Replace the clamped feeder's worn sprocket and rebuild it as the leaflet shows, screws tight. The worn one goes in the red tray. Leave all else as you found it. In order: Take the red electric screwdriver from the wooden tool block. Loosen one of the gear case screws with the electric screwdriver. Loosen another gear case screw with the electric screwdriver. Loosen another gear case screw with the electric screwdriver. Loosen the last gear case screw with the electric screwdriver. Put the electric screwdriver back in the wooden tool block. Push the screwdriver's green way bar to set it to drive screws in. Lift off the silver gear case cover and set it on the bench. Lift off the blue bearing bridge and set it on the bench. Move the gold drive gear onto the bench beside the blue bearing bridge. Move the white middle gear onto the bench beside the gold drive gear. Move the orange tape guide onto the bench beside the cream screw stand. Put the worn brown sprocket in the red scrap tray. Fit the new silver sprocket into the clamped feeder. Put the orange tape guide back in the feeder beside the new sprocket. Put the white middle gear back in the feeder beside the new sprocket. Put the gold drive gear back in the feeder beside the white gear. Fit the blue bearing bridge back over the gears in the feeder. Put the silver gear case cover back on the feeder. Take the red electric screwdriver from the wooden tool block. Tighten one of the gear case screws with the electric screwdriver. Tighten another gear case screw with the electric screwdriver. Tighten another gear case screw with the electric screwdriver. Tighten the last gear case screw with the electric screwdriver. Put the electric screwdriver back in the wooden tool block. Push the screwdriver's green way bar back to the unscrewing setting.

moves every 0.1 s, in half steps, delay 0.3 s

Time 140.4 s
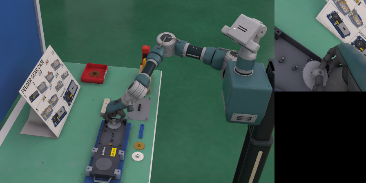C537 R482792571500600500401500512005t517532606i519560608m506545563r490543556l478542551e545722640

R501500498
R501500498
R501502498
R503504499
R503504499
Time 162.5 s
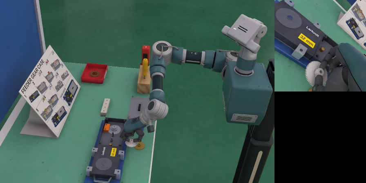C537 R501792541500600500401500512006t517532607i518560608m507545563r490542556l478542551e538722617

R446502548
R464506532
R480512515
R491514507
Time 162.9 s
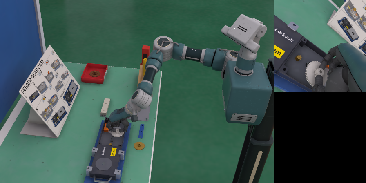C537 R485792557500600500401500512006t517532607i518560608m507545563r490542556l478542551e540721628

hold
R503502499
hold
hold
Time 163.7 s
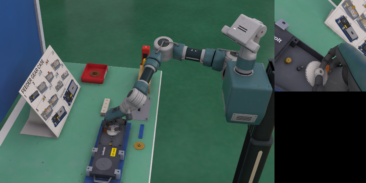C537 R481795560500600500401500512006t518532607i518560608m507545563r490542556l478542551e541723630

R503506497
R502504496
R501504498
R503506499
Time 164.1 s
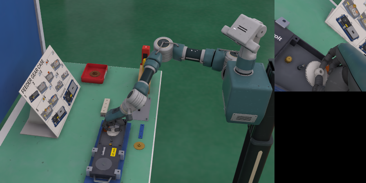C537 R481796560500600500401500512006t518532607i518560608m507545563r490542556l478542551e541723630

hold
hold
hold
R501504498
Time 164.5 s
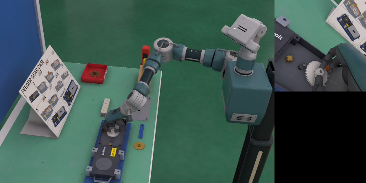C537 R481797560500600500401500512006t518532606i518560608m507545563r490542556l478542551e541724630

R501512498
R502514496
R503514497
R503512499
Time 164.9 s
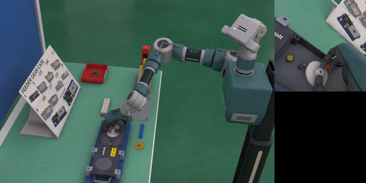C537 R481798560500600500401500512006t518532606i518560608m507545563r490542556l478542551e541724630

R503508499t500505497i501493496r500501500
Rt500502499i500497499r500501500
Rt500499500i500501500r500499500
Rt500498500r500499500
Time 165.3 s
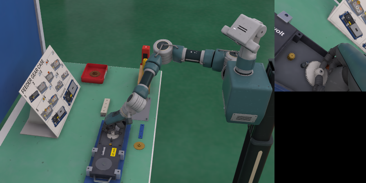C537 R481801560500600500401500512006t517532606i518560608m507545563r490542556l478542551e541726629

R501500498t500497500i500502500
Rt500497500i500503500
Rt500496500i499506500m500499502r500500502l500499501
Rt500498500i499504499m500499505r500500504l501497503
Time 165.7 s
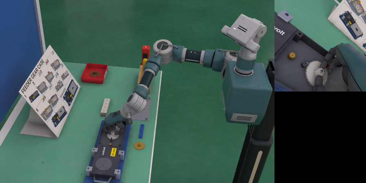C537 R481801560500600500401500512007t517531606i518561608m507545563r490542556l478542550e541726629

Rm500500506r500497504l501498505
Rm500500506r500499506
Rm500500506l500501504
Rm500499505l500500503
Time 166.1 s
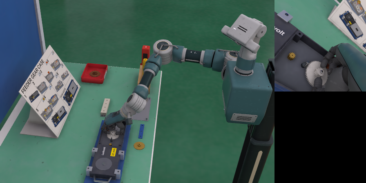C537 R481801560500600500401500512013t517527606i517566608m507544566r490542559l478540553e541726629

Rr500500502l500500503
Rr500500502
hold
R503498499r500500501l501500501
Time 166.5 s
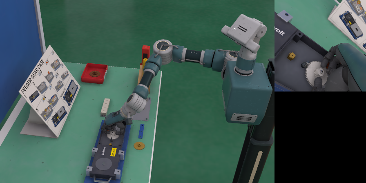C537 R481801560500600500401500512013t517527606i517567608m507544574r490541564l478539558e541726629

R503488499
R503476497
R504470495
R509472495
R516474494
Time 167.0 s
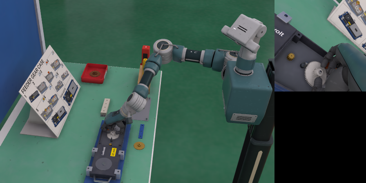C537 R481800560500600500401500512013t517527606i517567608m507543574r490540566l479539559e541726629

R526476492
R546484485
R567492477
R583496471
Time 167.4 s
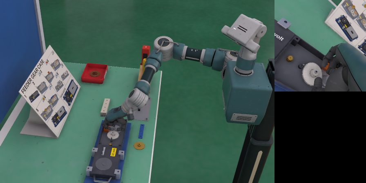C537 R483794560500600500401500512013t517527606i517567608m507543574r490540566l479539559e541722630

R592500470
R589508471
R577518475
R549530482
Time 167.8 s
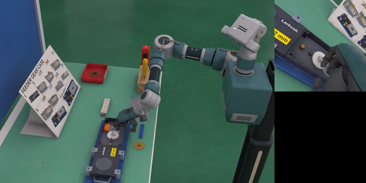C537 R498792555499600500401500512013t517527606i517567608m507544574r490540566l479539559e541721631

R526540492
R511536496
R503524497
hold
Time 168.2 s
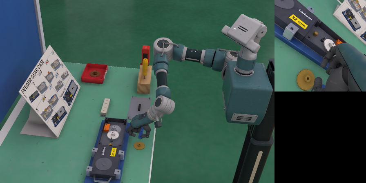C537 R512797551499600500401500512013t517527606i517567608m507544574r490540566l479539559e540723628

hold
hold
R501514498
R501526498
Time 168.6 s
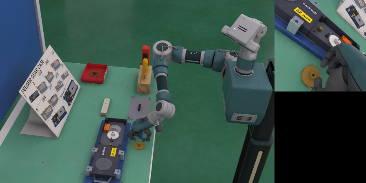C537 R513801550500600500401500512013t517527606i517567608m507544574r490540566l479539559e540726627

R501532498502500501500
R501530498
R503524499
R501516498
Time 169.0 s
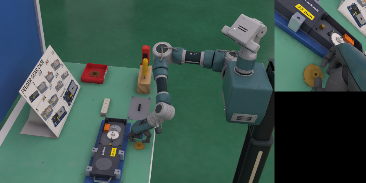C537 R512805550500600500401500512013t517527606i517567608m507544574r490540566l479539559e540728626

hold
hold
Rt500503500i500498500
Rt500505500i500496500
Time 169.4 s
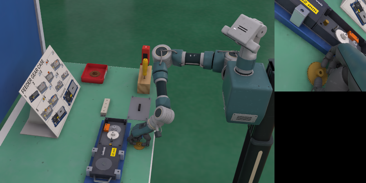C537 R512810550500600500401500512013t517527606i517566607m507544574r490540566l479539559e540731625

hold
Ri500496500
Rt500497500i500496501
Ri500496501
Ri500496500
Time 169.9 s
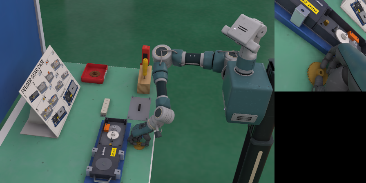C537 R512810550500600500401500512007t517531606i518563607m507543574r490540566l479539559e540731625

Ri500495500
Ri500495500
Ri500501500
Rt500504499i500499499m500500499r500500499l500500499
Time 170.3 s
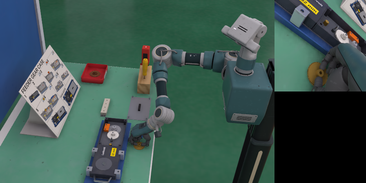C537 R512809550500600500401500512008t517528606i518558608m507543574r490540566l479539559e540731625

R503502499t501507498i501497498m500500497r500500497l500500497
Rt501508497i501494497
Rm500500497r500500497
Rt500506497i501492496m500500497r500500497l501500498
Rm500500497l501501498
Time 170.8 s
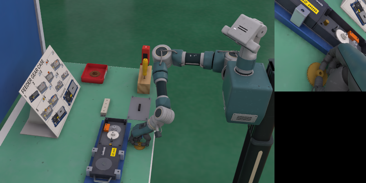C537 R512810550500600500401500511005t517530606i519557607m507544573r490540565l479539558e540731625

Rm500500497r500500497l501501498
R501500498m500500497r500500497l500500498
R501494498
R501488498m500500497r500501497l500500498
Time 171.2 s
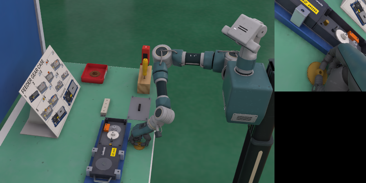C537 R512809550500600500401500511003t518532606i518558607m507544569r490540561l479540555e540731625

R501480498
R503476499
R503470499m500501498r499501499l500501499
R502466496
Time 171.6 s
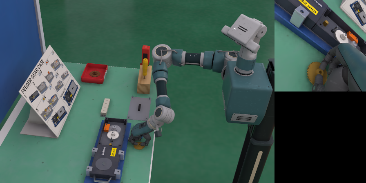C537 R512808550500600500401500512003t518533606i518558608m507544566r490540558l479540553e540731625

R502464496
R501464498t499504497i502491495r500502499l500501499
R498466499
R490468498
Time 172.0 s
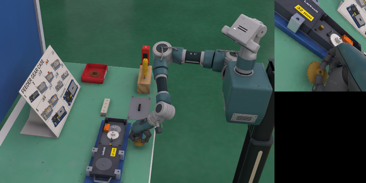C537 R512802550500600500401500511003t518533606i518558608m507545563r490542556l479541551e540727626

R470474498
R450484500
R426492500
R408496501
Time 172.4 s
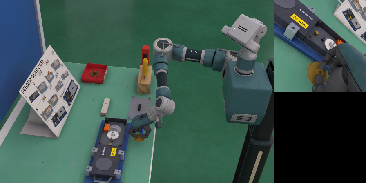C537 R511795550500600500401500512003t518533606i519558608m507545563r490543556l478542551e540722627

R408498501
R417498501
R437502499
R459506499
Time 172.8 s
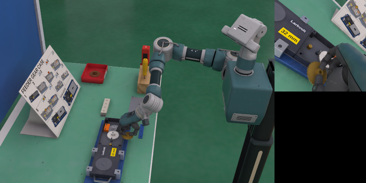C537 R496793551500600501401500512003t518533606i519558608m507545563r490543556l478542551e540721626

R478510499
R490514498
hold
R501502498
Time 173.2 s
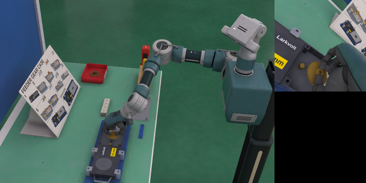C537 R481794551500600500401500511003t518533606i519558608m507545563r490543556l478542551e539723622

hold
hold
R502500501501500503500
R504502502503500503500
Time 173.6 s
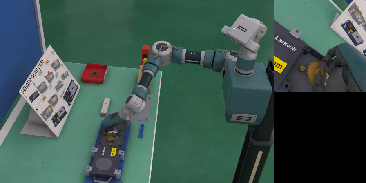C537 R480796551500600500401500511003t518533606i519558608m507545563r490543556l478542551e538724621

R504504500
R503504497
R502506496
R501506498
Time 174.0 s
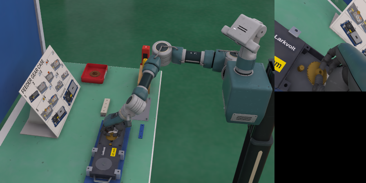C537 R480796552498600502401498512003t518533606i519558608m507545563r490543556l478542551e538724622

R501504498
R503504499
Rt499503498i502490494
hold
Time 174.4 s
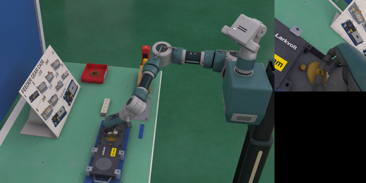C537 R480798552499600502401498511003t518533606i519558608m507545563r490543556l478542551e538725621

hold
R501506498
R501514498
R503514499
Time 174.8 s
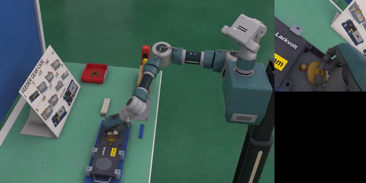C537 R480798552498600502401498511003t518533607i520558608m507545563r490543556l478542551e538725621

R503508499t499502499i500493496
R503504499t500501500i500497499
Rt500499500i500501500
Rt500498500
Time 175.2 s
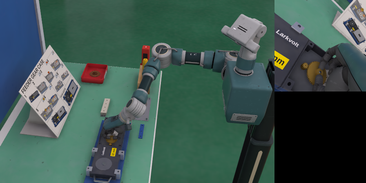C537 R480801552499600502401498511003t518533607i520558608m507545563r490543556l478542551e538727621

Rt500498501i500502500
Rt500497501i500502500
Rt500494500i500508500m500500502r500499501l500499501
Rt500493500i499507499m500499506r500499502
R502500496t499494500i498505499r500498506l501498505
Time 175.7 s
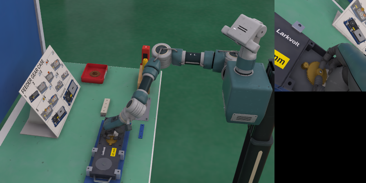C537 R480801552498600502401498511006t518531607i520560608m507545563r490543556l478542551e538727621

Rt499497499m500500506r500499504l501499504
Ri499500500m499500506r500498507l501499506
R503498499t500501499r500499505l500499504
R503496499t500503500r500499504l500499504
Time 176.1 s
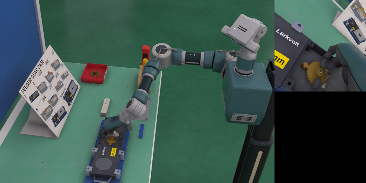C537 R480801552499600502401498512016t518524607i519567608m507544568r490542558l478541552e538727621

Rm500500501r500500502
Rt500503500
R501498498
Rm500500501
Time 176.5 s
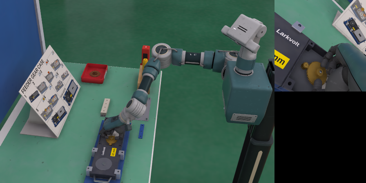C537 R480801552499600502401498511016t517524606i518567608m506544573r490540565l478539559e538727621

R501496498
R503486497
R505474498
R506470501
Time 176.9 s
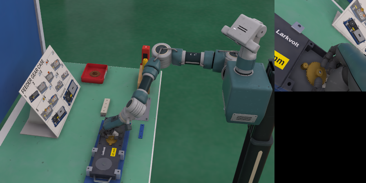C537 R480801552498600502401498512013t517527606i518567608m506544574r490540566l478539560e538727621

R511472505t500498500i499502500
R525474513
R542480525
R563490541
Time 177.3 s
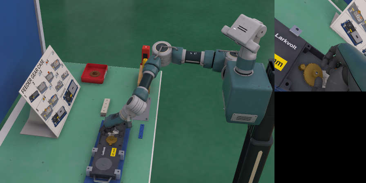C537 R480796552498600502401498512013t517527606i518567608m506544574r490540566l478539560e539724622

R581496550499502497500
R589500556
R591502557
R587506555499500497500
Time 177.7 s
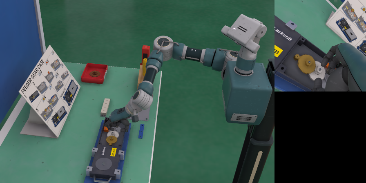C537 R489792558498600501401498511015t517526606i517569608m506544574r490540566l478539560e541721630

R580514548
R554532532
R527546514
R510540502
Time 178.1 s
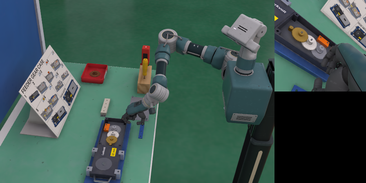C537 R508792570499600500401499512016t517526606i517569608m506544574r490540566l478539560e548719645

R503526499
R503512499
hold
hold
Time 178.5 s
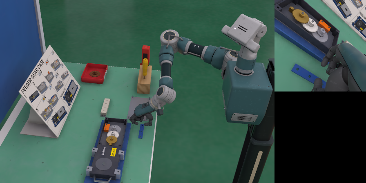C537 R515800575500600500401500512016t517526606i517569608m506544574r490540566l478539560e550724650

R502514496
R502528496
R502532496
R502530496
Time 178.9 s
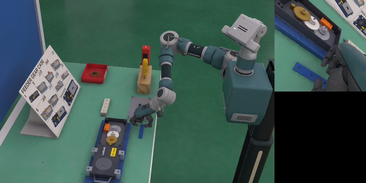C537 R515802575500600500401500512016t517526606i517569608m506544574r490540566l478539560e550725650

R503524497
R503516499
R501508498
hold
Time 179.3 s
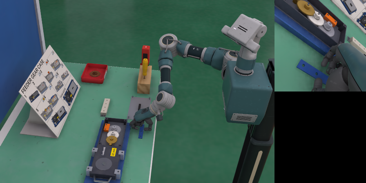C537 R515808575500600500401500512016t517526606i517569608m506544574r490540566l478539560e550729648

hold
Rt500502501i500498501
Rt500505501i500496501
hold
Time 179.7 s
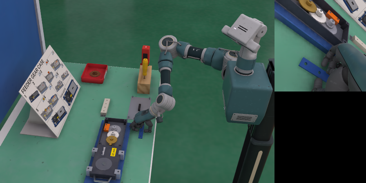C537 R515810575500600500401500512015t517526606i517569607m506544574r490540566l478539560e550731648

Rt501503500i501495500
Rt501502500i501495500
Ri501495500
Rt500502500i500498500
Rt500499499m500500499
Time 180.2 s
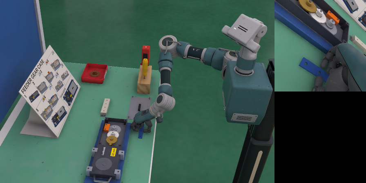C537 R515810575500600500401500512009t517530607i518565608m506543574r490540566l478539560e550731648

Rt500502498i500497498m500500497r500500497l501501498
hold
Rt500504499i500496499m500500497r500500497l501500497
Ri501495499m500500497r500500497l500500498
Rm500500497r500500497l500500498
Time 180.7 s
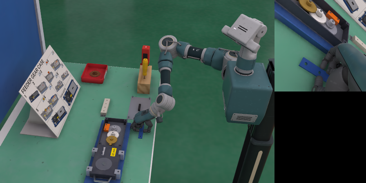C537 R515810575500600500401500512007t517530606i518562607m506544572r490540564l479539559e550731648

Rm500500497r500500497l500500498
hold
R503500499m500500497r500501497l500501498
R503494499
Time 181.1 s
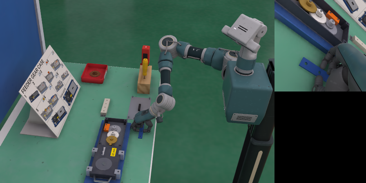C537 R515810575500600500401500512007t517531606i518562608m506544569r490540561l479540556e550731648

R503488499m500500497r500501498l500501498
R502482496
R502478496m500501498r499501498l500501498
R501478498
R501482498
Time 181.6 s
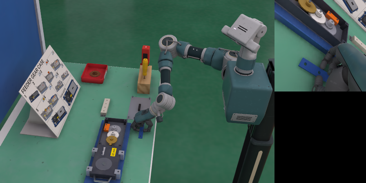C537 R516809575500600500401500512007t517531607i518562608m506544565r490541558l479541553e550730648

R503490499
hold
hold
Rr500501500
